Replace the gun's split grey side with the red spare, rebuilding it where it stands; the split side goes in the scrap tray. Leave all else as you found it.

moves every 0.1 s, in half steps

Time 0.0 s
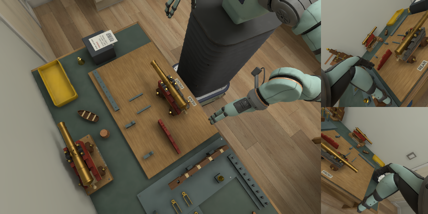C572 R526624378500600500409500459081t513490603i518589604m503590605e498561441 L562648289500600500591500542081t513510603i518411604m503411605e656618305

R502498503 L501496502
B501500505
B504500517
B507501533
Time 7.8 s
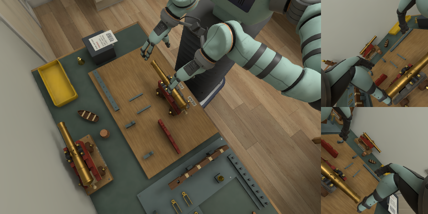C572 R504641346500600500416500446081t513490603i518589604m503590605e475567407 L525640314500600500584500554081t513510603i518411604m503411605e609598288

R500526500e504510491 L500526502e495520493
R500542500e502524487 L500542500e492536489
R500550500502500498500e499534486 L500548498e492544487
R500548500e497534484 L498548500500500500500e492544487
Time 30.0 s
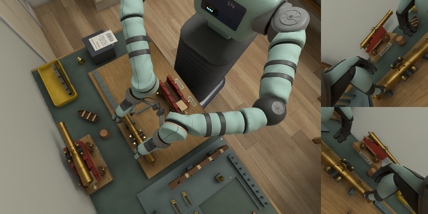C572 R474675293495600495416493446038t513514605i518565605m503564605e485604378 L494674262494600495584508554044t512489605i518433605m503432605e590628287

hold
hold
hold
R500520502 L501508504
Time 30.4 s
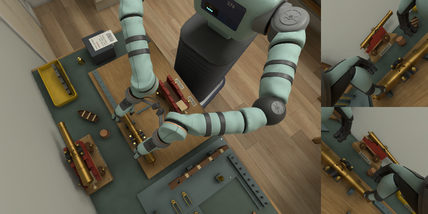C572 R474675293495600495416493446038t513514605i518565605m503564605e485604378 L493673262494600495584508554044t512489605i518433605m503432605e590628287

R501542504 L501522504
R501548504 L501536504
R501542504t500504500i500498500m500497500 L500542502t501496500i500503500m500503500
R501524504t500507500i500496500m500495500 L501536504502500500500t501494500i500505500m500505500
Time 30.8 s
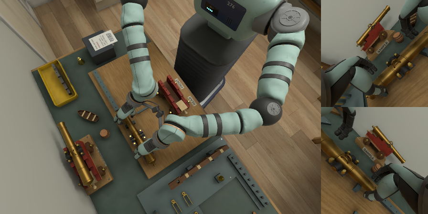C572 R474685293495600495416493446037t513515605i518565605m503564605e486611376 L493681262494600495584507554043t512488605i518433605m503432605e589632288

Ri500496500 L501524504m500505500
Rt500506500i500496500m500495500 L503510504t500495500i500505500m500505500
Rt500505500i500496500m500495500 Lt500496500i500505500m500505500
Rt500505500i500496500m500495500 Lt500496500m500505500
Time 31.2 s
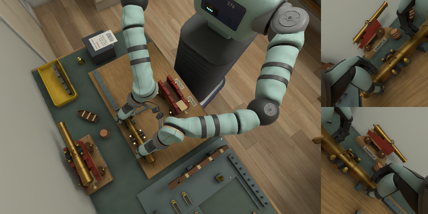C572 R474686293495600495416493446024t513522605i518559605m503557605e486611376 L494685262495600496584507554030t513482605i518439605m503439605e589634289

Rt500500499i500496500m500495500 L500496502t500496500i500504500m500505500
Rt500499499i500496500m500495500 Lt500498500i500501500m500501500
Ri500496500m500501500 Lt500493498i499503499m500501499
Ri500496500m500501500 Lt501489497i499505498m500502498
Ri500501500m500498499 Lm500503499
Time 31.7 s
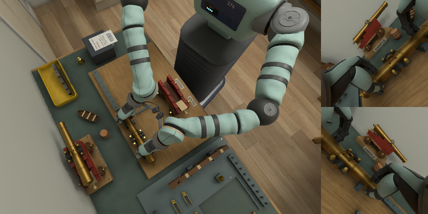C572 R474686293495600495416493446021t513521604i518555605m503555606e486611376 L493685262495600496584507554027t513481604i517441605m503440605e589634289

Rt500505499i500498499m500496499 Lt501489498i500506499m500504499
Rt500509498i500495498m500495498 Lt500489498
Rt501511497i500493498m500495498
R500494502t501510498 L501492504
R500484502 L501484504
R501472504 L501472504
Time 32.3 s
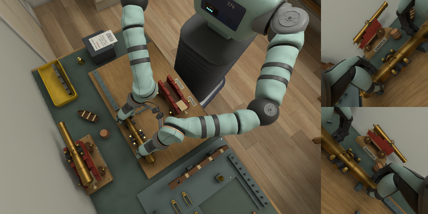C572 R474685293495600495416493446018t513523604i518554605m503553605e486611376 L493684262495600496584507554027t513480604i518441605m503440605e589634289

R501468506 L501466504
R501468504 L501466504
R501478504 L501476504
hold
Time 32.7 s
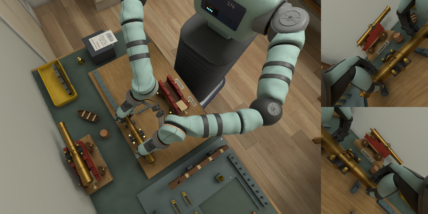C572 R474680293495600495416493446018t513523604i518554605m503553605e485607377 L493679262495600496584507554027t513480604i518441605m503440605e589631288

hold
hold
R501478504 L503478504
R504458509 L504458509e498476498
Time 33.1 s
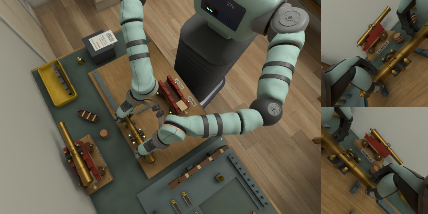C572 R474678293495600495416493446018t513523604i518554605m503553605e485606377 L493678262495600496584507554027t513480604i518441605m503440605e590630288

R513446526 L515444526500500498500
R525440546502500498500 L527438546502500498500
R540454568 L540454568504500497500
R549472582504500497500 L547470585503498495500
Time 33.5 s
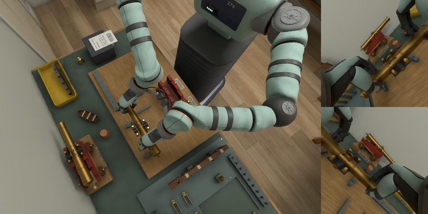C572 R479668302496600495416494446018t513523604i518554605m503553605e482594383 L499667271496600497584506554027t513480604i518441605m503440605e596624285

R552482590505500495500 L552482590503498495500
R552484592505500495500 L552484592505500495500
R552486592505500495500 L553486594505500495500
R553486594505498495500 L555486593503500495500
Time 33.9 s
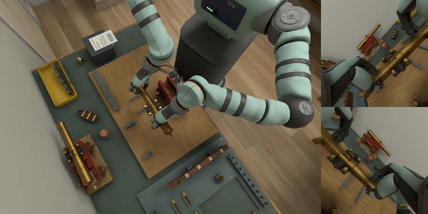C572 R490665321499600498416498446018t513523604i518554605m503553605e479584392 L510664290498600499584502555027t512480604i518441605m503440605e603620284

R555490593 L555488593503500495500
R554494591 L553492594
R551496586 L549494586
R543498573 L543498573502500498500
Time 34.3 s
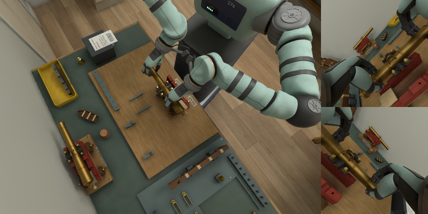C572 R502664341500600499417499445018t513523604i518554605m503553605e478577398 L522663309499600500584501555027t512480604i518441605m503440605e606616283

R530508549 L528506550
R515514526 L514512528
R506510511 L504510511
hold
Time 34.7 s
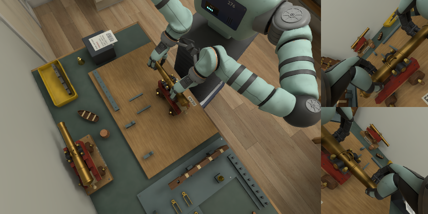C572 R506667347500600499416500445018t513523604i518554605m503553605e479577397 L526666316500600500584500555027t512480604i518441605m503440605e605617283

hold
hold
R498496498502498500500 L500494502500498500500
R493498497 L498498500502496500500
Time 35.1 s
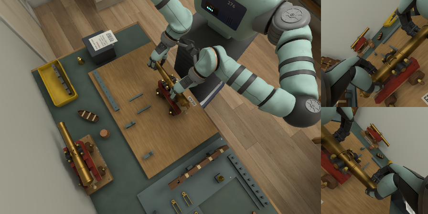C572 R505667347500600500417500445018t513523604i518554605m503553605e479577397 L526666316500600501583499555027t512480604i518441605m503440605e605617283

R496500499500498500500 L496500501
R498502500 L498500502
R500502502 L500502502
R503502504 L502502502t502489498
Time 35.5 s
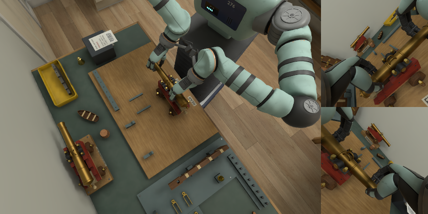C572 R505668347500600500417501444018t513523604i518554605m503553605e478578397 L525667316501600502583499556027t512480604i518441605m503440605e605618283

hold
R500498502 L501496504
hold
hold
R500500502 L500500502
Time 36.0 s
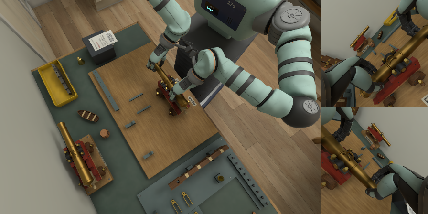C572 R505668347500600500417500444018t513523604i518554605m503553605e478579397 L525668316501600502583499556027t513480605i518441605m503440605e605618283

R500504502 L500504502
R500506502 L500504502
R502506502t500508498i499496499m500497499 L501504504t501492498i500505499m500503499
R503504504t500503500i500499500m500499500 L501502504t500497500i500502500m500501500
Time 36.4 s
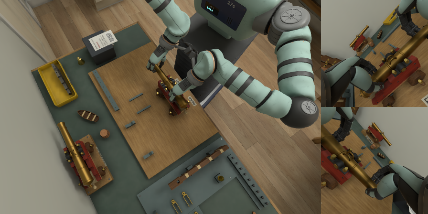C572 R505670347500600500417500444018t513523604i518554605m503553605e478580396 L525670316500600502583499556027t513481605i518441605m503440605e605619283

Rt500499500i500501500m500501500 L501500504t500501500i500499500m500499500
Rt500499500m500501500 Lt500501500i500498500
R500498502t500498500i500502500m500502500 Lt500502500i500498500m500498500
Rt500497500i500502500m500503500 Lt500502500i500498500m500497500
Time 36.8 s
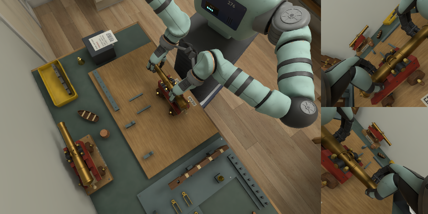C572 R505670347500600500417500444022t513521604i518556605m503555605e478580395 L525670316500600502583499556031t512482605i518439605m503439605e605620283

R500496502t500494500i500506500m500507500 L502494502t500506500i500495500m500494500
R500480502t500494500i500508500m500508500 L502480502t500507500i500494500m500494500
R499462504m500507500 L500462500i500495500
R492442510 L500440492i500497500
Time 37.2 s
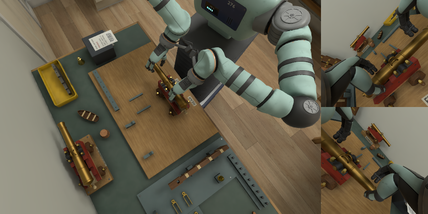C572 R504667347500600500417500444035t513515604i518563605m503563605e478578398 L525666315501600502583499556043t512489605i518434605m503433605e605617283

R482430514 L502428481
R478440514 L504440479
R482460514 L502460481
R489480508 L502478487
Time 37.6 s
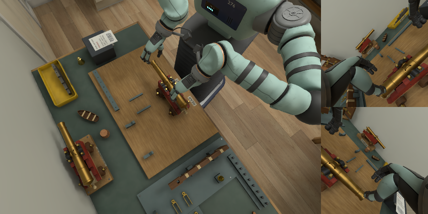C572 R500655349500600500417500444037t513514604i518564605m503565605e476571408 L526654311501600502583499556045t512490605i518432605m503432605e609610284

hold
hold
R500496502
hold
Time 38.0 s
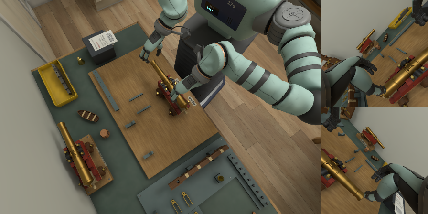C572 R500654349500600500417500444037t513514604i518564605m503565605e476570409 L526654310501600502583499556045t512490605i518432605m503432605e609609284

hold
hold
hold
hold
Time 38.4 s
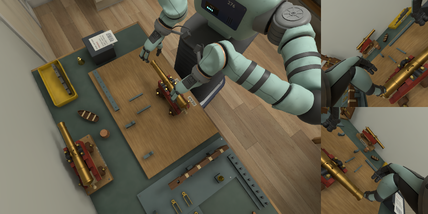C572 R500654350500600500417500444037t513514604i518564605m503565605e476570409 L526654310501600502583499556045t512490605i518432605m503432605e609609284

hold
hold
hold
hold
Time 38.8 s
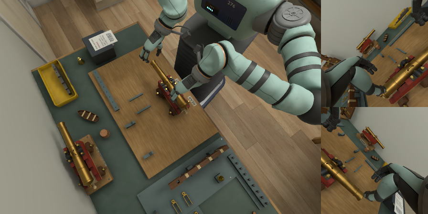C572 R500654350500600500417500444037t513514604i518564605m503565605e476570409 L526654310501600502583499556045t512490605i518432605m503432605e609609284

done
